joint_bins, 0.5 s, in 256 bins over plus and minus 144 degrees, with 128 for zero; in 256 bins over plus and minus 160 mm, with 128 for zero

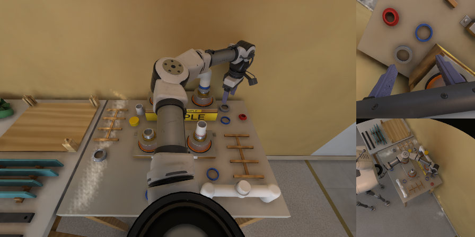R joints -17 103 103 68 -107 -84 -104, 849 -172 929, -1 1 -100, -82 57 1, 74. Torso joints 631. Base. Camera 248 9 1420, 66 8 -75, 11 -99 0

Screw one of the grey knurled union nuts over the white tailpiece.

136 122 133 113 128 131 106 171 128 128 128 128
